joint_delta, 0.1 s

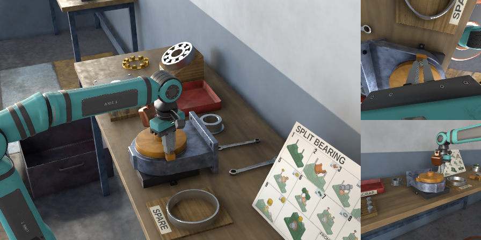R joints 2 -16 112 0 83 -101, 495 -16 136, 0 1 -100, -99 -15 -1, 12. Camera -222 -1222 1054, 46 73 -50, 83 -56 -5

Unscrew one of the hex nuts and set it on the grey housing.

R500500499498503135488
